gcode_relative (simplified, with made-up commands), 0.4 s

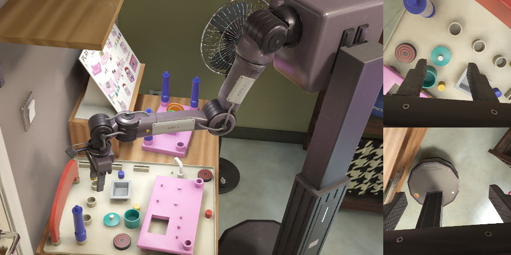R 410 -169 1220, 0 0 -100, 0 -100 0, 110. L 192 707 965, 1 12 -99, 100 -7 0, 54. Base. Camera -754 1027 1995, 64 -45 -63, -53 -85 7

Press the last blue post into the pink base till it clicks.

T1 G91 G1 X-0.1 Y0.3 Z0.1
T2 G91 G1 X-38.2 Y63.1 Z2.9 A0.9 B-0.4 C4.7 S53.6
